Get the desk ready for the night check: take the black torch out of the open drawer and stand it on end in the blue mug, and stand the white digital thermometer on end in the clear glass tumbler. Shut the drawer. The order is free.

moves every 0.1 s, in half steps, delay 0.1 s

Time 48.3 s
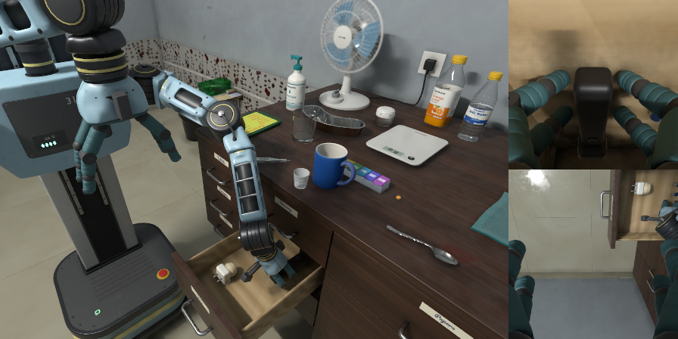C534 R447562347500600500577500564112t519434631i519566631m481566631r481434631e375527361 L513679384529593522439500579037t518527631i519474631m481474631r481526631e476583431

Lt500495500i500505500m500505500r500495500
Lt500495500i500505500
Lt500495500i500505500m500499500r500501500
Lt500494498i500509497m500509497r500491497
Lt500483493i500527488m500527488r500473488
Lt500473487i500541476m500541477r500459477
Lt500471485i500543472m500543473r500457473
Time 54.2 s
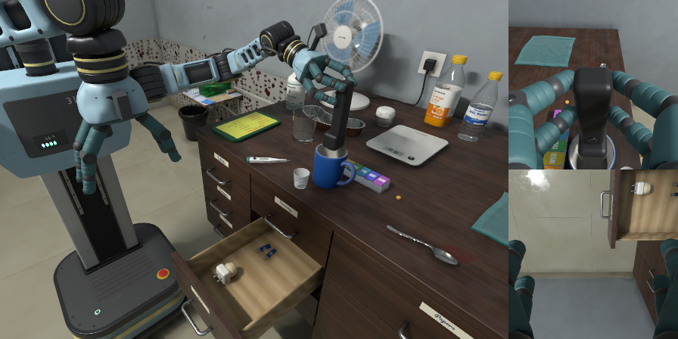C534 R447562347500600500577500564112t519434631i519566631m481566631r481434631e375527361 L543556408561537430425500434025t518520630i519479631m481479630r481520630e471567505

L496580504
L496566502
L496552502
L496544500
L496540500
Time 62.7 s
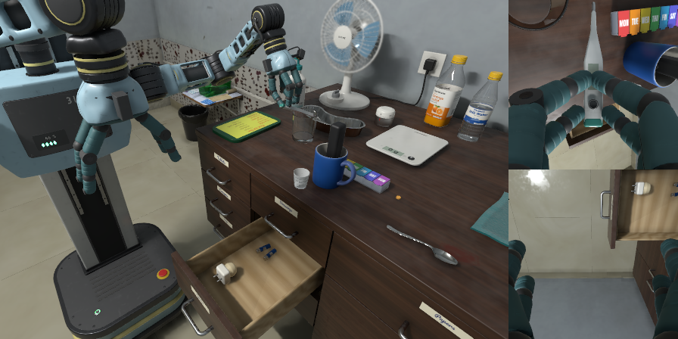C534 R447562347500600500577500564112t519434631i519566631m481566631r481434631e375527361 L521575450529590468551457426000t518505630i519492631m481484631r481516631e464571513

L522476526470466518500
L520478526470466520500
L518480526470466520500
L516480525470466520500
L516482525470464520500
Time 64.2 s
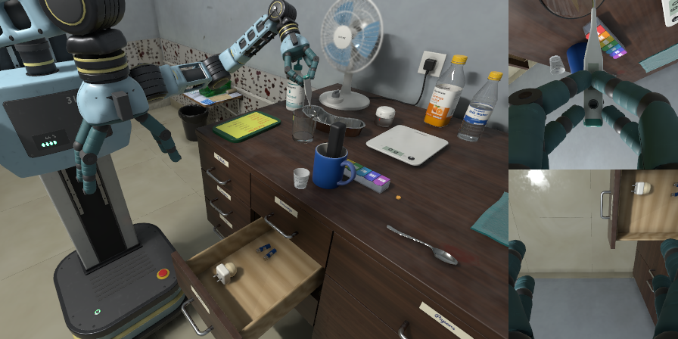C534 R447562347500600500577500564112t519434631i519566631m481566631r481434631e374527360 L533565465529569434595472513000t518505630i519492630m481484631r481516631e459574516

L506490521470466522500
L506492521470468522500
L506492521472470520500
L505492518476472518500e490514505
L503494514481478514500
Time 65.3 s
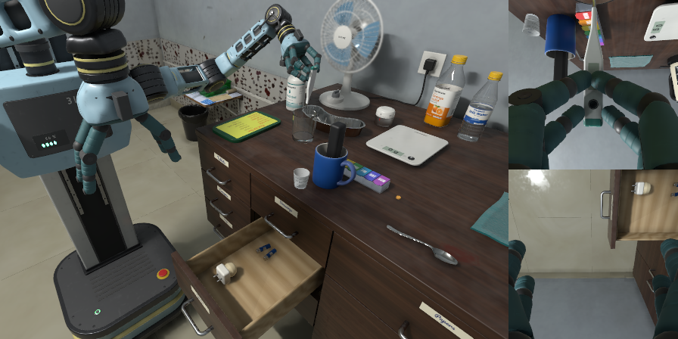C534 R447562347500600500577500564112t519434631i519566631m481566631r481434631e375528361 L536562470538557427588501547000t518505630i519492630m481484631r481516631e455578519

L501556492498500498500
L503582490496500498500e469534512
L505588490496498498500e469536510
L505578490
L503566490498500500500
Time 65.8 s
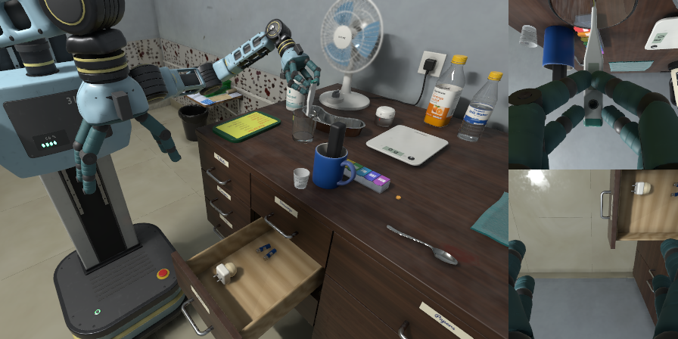C534 R447562347500600500577500564112t519434631i519566631m481566631r481434631e375528361 L536574469539555426588500547000t518505630i519492630m481484631r481516631e450583521

L501554492
L501548492t500499499i500503499
L500532494t500503500i500499500m500502499r500498499
L498516498t500512501i500491501m500498500r500502500
Lt500517501i500486501m500495500r500505500
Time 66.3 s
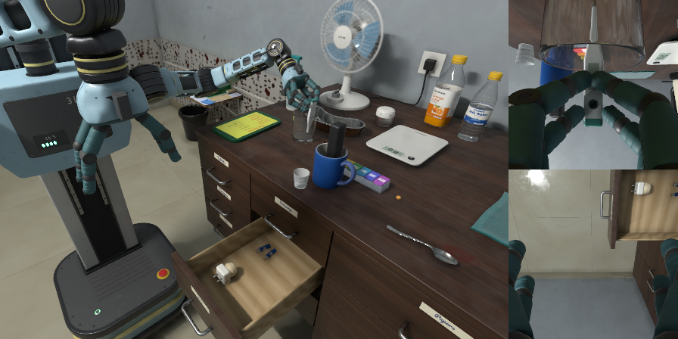C534 R447562347500600500577500564112t519434631i519566631m481566631r481434631e375528361 L538586467539555426588501547000t518506630i519492630m481484631r481516631e447586522

Li500487501m500494500r500505500
Li500492500m500496500
Li500497500
hold
hold
Lt500499500i500501500
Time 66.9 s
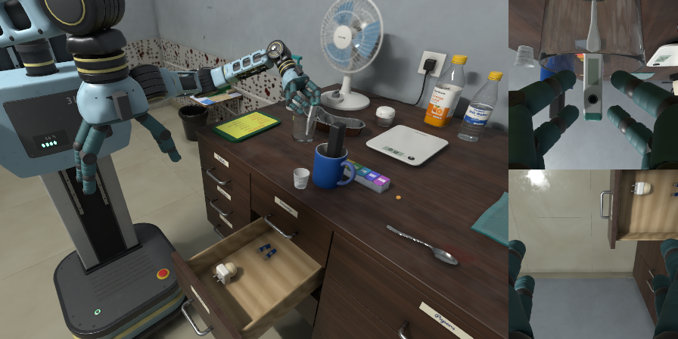C534 R447562347500600500577500564112t519434631i519566631m481566631r481434631e375528361 L537587467539555426588501547028t518522631i519478631m481478631r481522631e447586522

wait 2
L489474513
L478450522502500500500t500495500i500505500m500505500r500495500e502496500
L453438510510506503500e502490502
L431444482520512504500t500495500i500505500m500505500r500495500e504484502
L414466447530520506500t500495500i500505500m500505500r500495500e504478504
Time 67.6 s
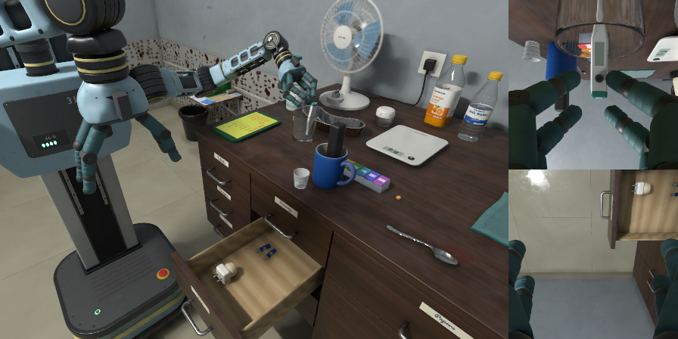C534 R447562347500600500577500564112t519434631i519566631m481566631r481434631e375528361 L533579469538557427589500546019t518518631i519482631m481482631r481518631e446585522

L406490420538524507500t500495500i500505500m500505500r500495500e508476503
L401510406540526507500t500495500i500505500m500505500r500495500e514476499
L402522400540526505500t500495500i500505500m500505500r500495500e518478495
L402528400538526505500t500495500i500505500m500505500r500495500e527474490
L402534400536528505500t500495500i500505500m500505500r500495500e535470485
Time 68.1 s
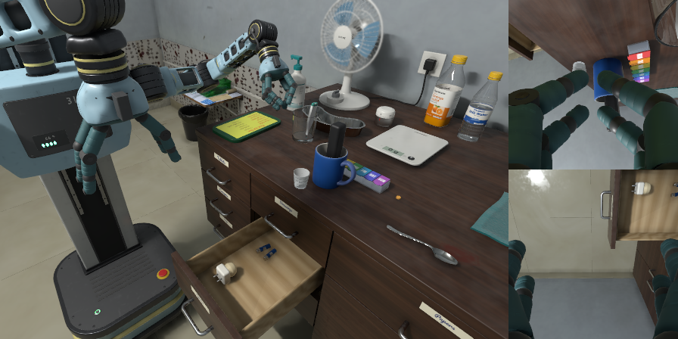C534 R447562347500600500577500564112t519434631i519566631m481566631r481434631e375528361 L514580452524576440595493530005t518510631i519489631m481489631r481511631e448581522

L404540400534528503500t500495500i500505500m500505500r500495500e542466479
L406546400534528503500t500499500i500501500m500501500r500499500e550468474
L406550402532528501500t500495498i500507497m500507497r500494497
L405556404532528501500t500491496i500513494m500513494r500488494
L407560404530528500500t500488494i500517491m500517491r500483491
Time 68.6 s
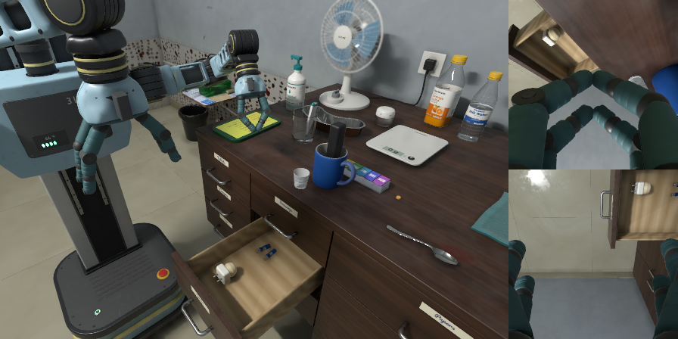C534 R447562347500600500577500564112t519434631i519566631m481566631r481434631e375528361 L494589432513590458599490509000t518506631i519493631m481494631r481507631e457574518

L409564406528528498500t500495498i500508497m500507497r500493497
L411566406526528498500t500498499i500505498m500504498r500496499
L413570409526526498500i500504498m500503498
L413574411526526496500r500496498
L415576413524528496500r500496498e569476369
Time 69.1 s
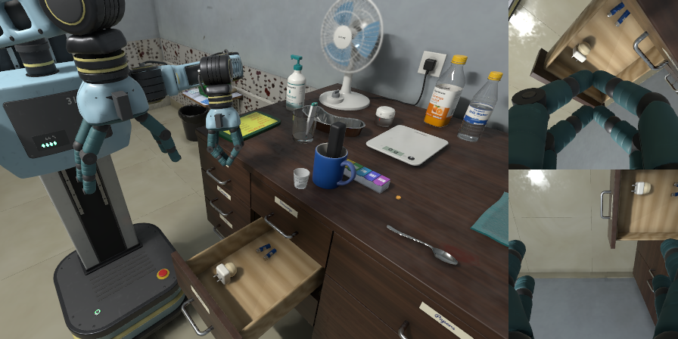C534 R447562347500600500577500564112t519434631i519566631m481566631r481434631e375528361 L476603412508597476599488488000t518506631i519493631m481494631r481507631e472566503

L415580413522528496500
L419582415520528496500
L418586417521526494500i500504498
L420588417521526494500t500498498
L420590417519526493500
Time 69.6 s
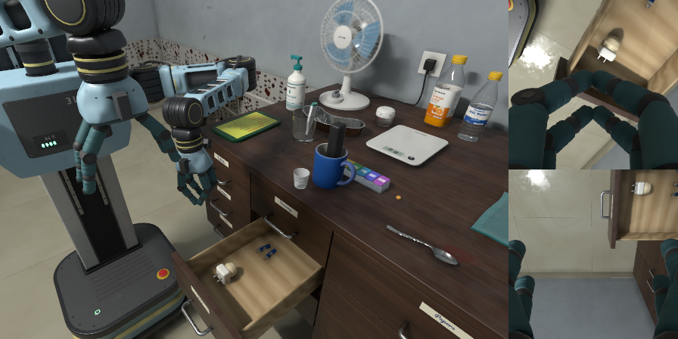C534 R447562347500600500577500564112t519434631i519566631m481566631r481434631e375527361 L459620395509599491594489467000t518505631i519493631m481494630r481506631e485563473

L422592419517528493500t500498499r500497498e485522340
L424594422517528493500
L426596422515528493500
L426596424515526493500
L428600424513526491500m500503499
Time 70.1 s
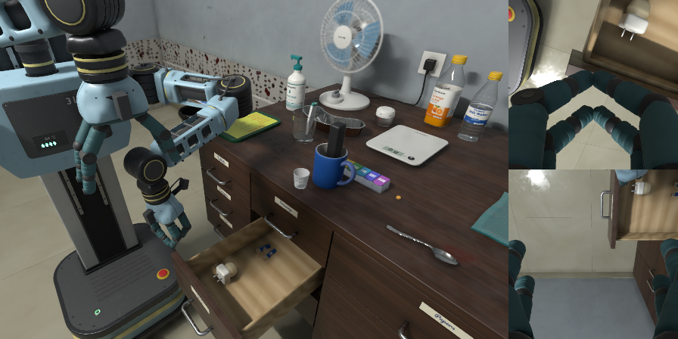C534 R447562347500600500577500564112t519434631i519566631m481566631r481434631e375528361 L444640378513599503585490448000t518506631i519493631m481494630r481507630e482568440

L435606431513526491500
L447612441511526493500
L476610470508520495500
L506600500504512494500
L534572525502506494500t500498499
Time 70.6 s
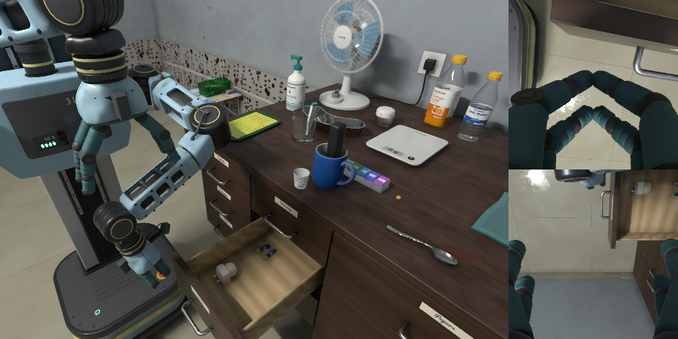C534 R447562347500600500577500564112t519434631i519566631m481566631r481434631e375527361 L434663367519598510575492434000t518506631i519493631m481494631r481507630e468580418

L549542540500504494500
L562518549503502490500
L572506558503500488500
L587504569507498483500t501497498i500506497m500506497r500494497e538478547
L598502576507500483500t501493497i500513494m500512494r500488495
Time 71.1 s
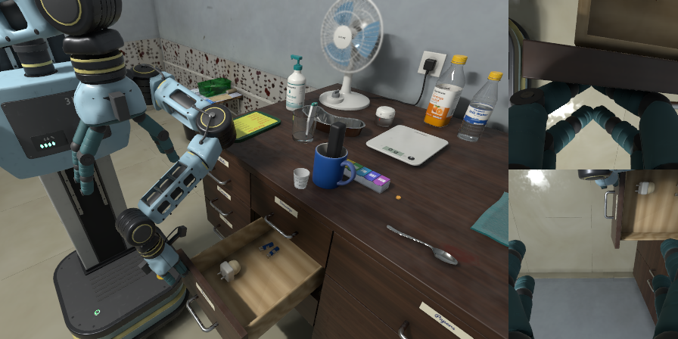C534 R447562346500600500577500563112t519434631i519566631m481566631r481434631e375527361 L445670375525596511573489432000t517505630i519492631m481494631r481507630e471583423

L604502581508500481500t501491496i500516492m500516492r500485493
L606500583508500479500t501491496i500517492
R498500502 L604500581508500479500
L604500579508500479500r500485493
L602500579508500479500t501492497i500518492
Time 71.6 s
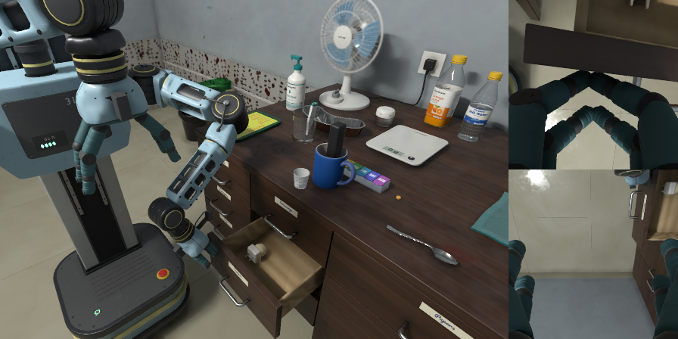C534 R447562347500600500577500564112t519434631i519566631m481566631r481434631e375528361 L465670391537592515571482432000t518503629i519491631m481495630r481506630e479579435

L602498579508500479500
L602498579508500479500e519498568
L598498576508500481500i500519491e516500572
L585498565507500483500e511506563
L570498554507502487500e507510559
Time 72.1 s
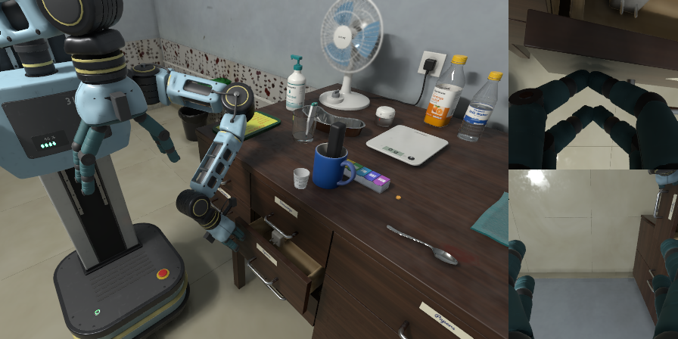C534 R447562347500600500577500564112t519434631i519566631m481566631r481434631e374527361 L484670406549585519569476431000t518502630i519491631m481495630r481505630e484577448

L555498543505502490500
L547498536
L544498532502500494500
L540498529
L530498523
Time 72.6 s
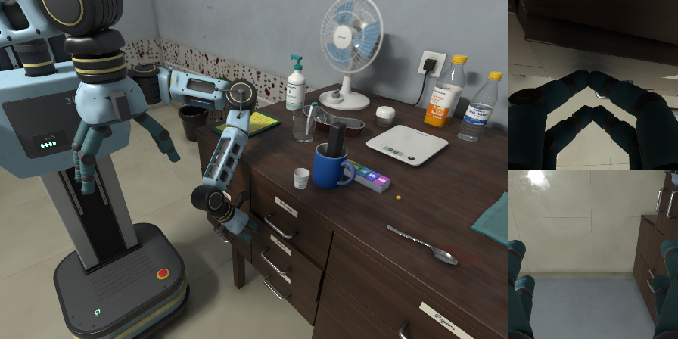C534 R447562347500600500577500564112t519434631i519566631m481566631r481434631e374527361 L494670413552583521567475431000t518502630i519491631m481494630r481505630e485578458

hold
hold
hold
hold
L495492494m500515493
L476488476t500501499i500510495m500507496r500494496
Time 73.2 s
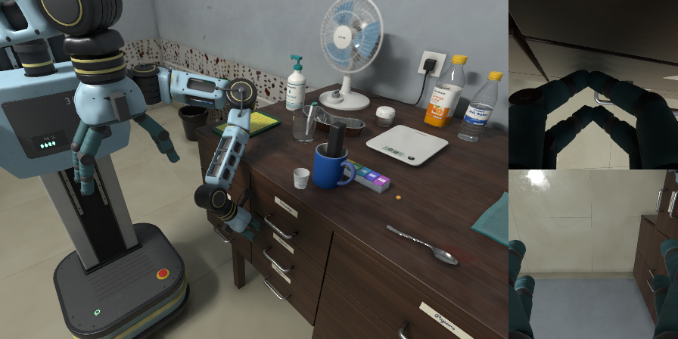C534 R447562346500600500577500563112t519434631i519566631m481566631r481434631e374527361 L495670414552583521568475431000t518502630i519491631m481494630r481505630e485578460

L451484456t500515501i500494499m500490500r500510500
L432482444t500523501i500481500m500479501r500521501
R494500500 L430482444t500521501i500480501m500479501r500521501
R494498500 L440484453e489504441
L460490471
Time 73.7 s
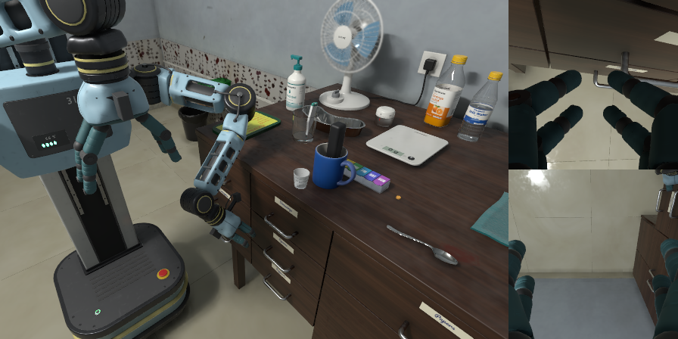C534 R447562347500600500577500563112t519434631i519566631m481566631r481434631e374527361 L486668407554582521567474430028t518523631i519479631m481479631r481521631e484579452

R498498502
hold
hold
hold
hold
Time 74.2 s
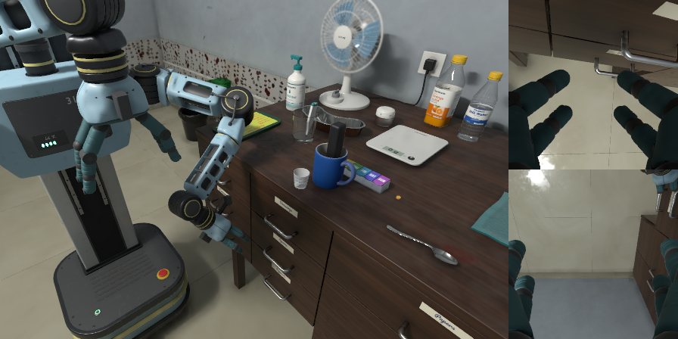C534 R447562347500600500577500563112t519434631i519566631m481566631r481434631e375527361 L481667403553582521567474430040t518528631i519472631m481472631r481528631e483579447

hold
L500498500
L502498500
hold
hold
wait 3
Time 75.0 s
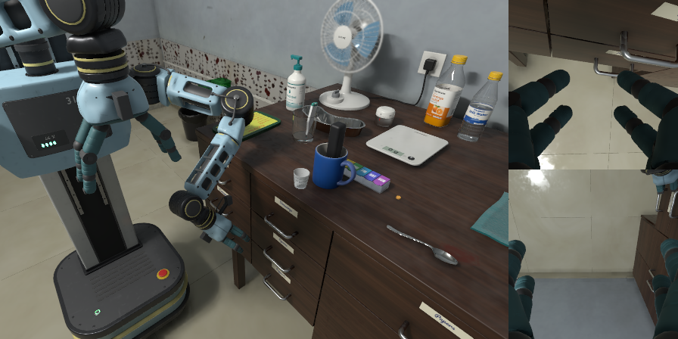C534 R447562347500600500577500564112t519434631i519566631m481566631r481434631e375527361 L482667403553582521567474430040t518528631i519472631m481472631r481528631e483579447

hold
R496500500
hold
hold
hold
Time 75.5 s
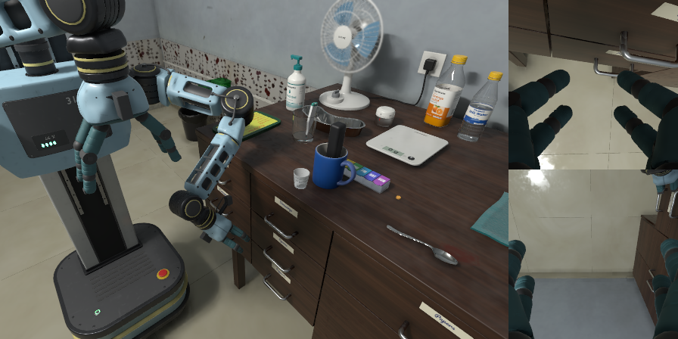C534 R447562347500600500577500564112t519434631i519566631m481566631r481434631e375527361 L482667403553582521567474430040t518528631i519472631m481472631r481528631e483579447

done
